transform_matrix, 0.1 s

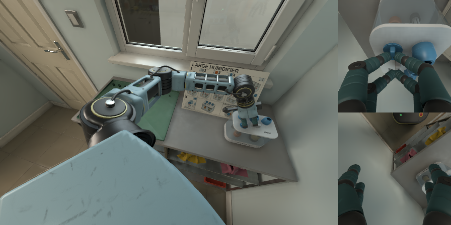R 431 -198 334, 0 0 -100, 0 100 0, 112, tips 19 -66 131, 19 66 131, -19 66 131, -19 -66 131. L 575 72 154, 33 -43 -84, 78 62 -1, 1, tips 18 5 130, 19 -12 130, -19 -3 131, -19 6 130. Base. Head 54 52. Camera 97 60 606, 36 50 -79, 81 -59 0
right matrix: -1.000 0.003 0.000 0.431 0.003 1.000 0.001 -0.198 0.000 0.001 -1.000 0.334; gripper: 0.112; thumb: 0.019 -0.066 0.131; index: 0.019 0.066 0.131; middle: -0.019 0.066 0.131; ring: -0.019 -0.066 0.131
left matrix: -0.526 0.785 0.328 0.575 0.655 0.620 -0.432 0.072 -0.542 -0.012 -0.840 0.154; gripper: 0.001; thumb: 0.018 0.005 0.130; index: 0.019 -0.012 0.130; middle: -0.019 -0.003 0.131; ring: -0.019 0.006 0.130
base: 0.000 0.000 0.000
head: 0.941 0.907

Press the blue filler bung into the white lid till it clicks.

right matrix: -1.000 0.003 -0.001 0.432 0.003 1.000 0.001 -0.198 0.001 0.001 -1.000 0.334
left matrix: -0.526 0.784 0.330 0.575 0.655 0.621 -0.431 0.072 -0.542 -0.010 -0.840 0.156; gripper: 0.000; thumb: 0.018 0.006 0.130; index: 0.019 -0.013 0.130; middle: -0.019 -0.004 0.131; ring: -0.019 0.007 0.130
